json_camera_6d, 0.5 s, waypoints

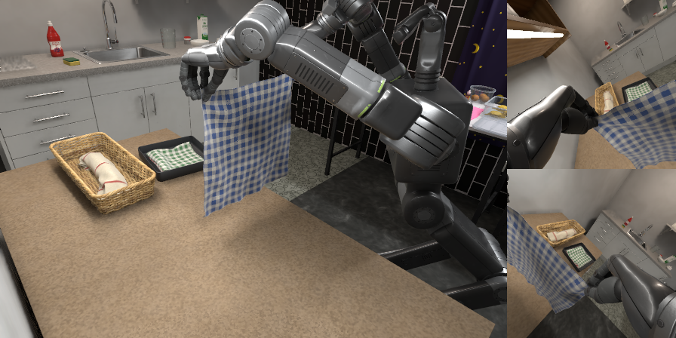R 103 -257 866, -15 87 48, -86 -35 37, 0, tips 14 39 125, 21 49 125, 4 47 126, -13 47 122, -28 49 110. L -105 -163 691, -27 65 71, 72 63 -30, 0, tips 12 -39 125, 20 -50 126, 4 -48 126, -13 -47 122, -28 -49 109. Base. Camera 603, 4 -87 -50
{"right": {"position": [0.103, -0.257, 0.866], "rotation": [-0.492, 0.356, -0.795, -0.858, -0.354, 0.372], "gripper": 0.000, "thumb": [0.014, 0.039, 0.125], "index": [0.021, 0.049, 0.125], "middle": [0.004, 0.047, 0.126], "ring": [-0.013, 0.047, 0.122], "little": [-0.028, 0.049, 0.110]}, "left": {"position": [-0.105, -0.163, 0.691], "rotation": [0.642, -0.422, 0.640, 0.715, 0.630, -0.303], "gripper": 0.000, "thumb": [0.012, -0.039, 0.125], "index": [0.020, -0.050, 0.126], "middle": [0.004, -0.048, 0.126], "ring": [-0.013, -0.047, 0.122], "little": [-0.028, -0.049, 0.109]}, "base": [0.000, 0.000, 0.000]}

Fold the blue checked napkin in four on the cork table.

{"right": {"position": [0.105, -0.257, 0.865], "rotation": [-0.492, 0.357, -0.794, -0.858, -0.355, 0.372], "gripper": 0.000, "thumb": [0.017, 0.057, 0.119], "index": [0.020, 0.039, 0.122], "middle": [0.005, 0.043, 0.123], "ring": [-0.013, 0.047, 0.122], "little": [-0.028, 0.049, 0.110]}, "left": {"position": [-0.104, -0.163, 0.689], "rotation": [0.642, -0.423, 0.639, 0.715, 0.631, -0.301], "gripper": 0.000, "thumb": [0.016, -0.058, 0.119], "index": [0.020, -0.039, 0.122], "middle": [0.004, -0.043, 0.124], "ring": [-0.013, -0.047, 0.122], "little": [-0.028, -0.049, 0.109]}, "base": [0.000, -0.001, -0.024]}
